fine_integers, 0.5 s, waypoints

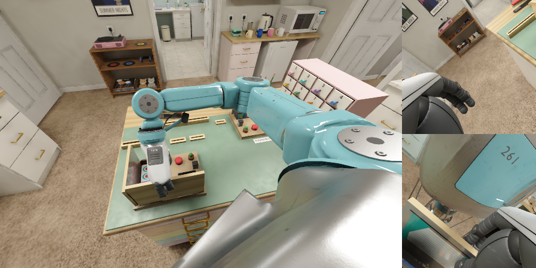R 318 -104 136, 0 1 -100, -83 55 0, 4, tips 15 36 125, 24 55 126, 7 56 125. L 418 299 196, 0 -1 -100, -94 35 -1, 60, tips 15 -9 125, 24 -84 125, 7 -84 125. Base. Head -42 47. Camera 124 -53 533, 51 -46 -73, -67 -74 0
31844,-10372,13641,-14851,27658,72,409,1480,3629,12474,2405,5466,12564,679,5609,12533,41787,29931,19597,17923,-25775,152,5962,1510,-938,12458,2424,-8418,12549,679,-8381,12504,0,0,0,-7354,8216

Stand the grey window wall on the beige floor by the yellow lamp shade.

31870,-10361,13252,-14798,27560,-10,0,1750,5043,12002,2145,4599,12221,591,5042,12297,41729,29915,19599,17922,-25776,153,5950,1514,-999,12454,2421,-8355,12547,675,-8315,12505,2,4,0,-7361,8216
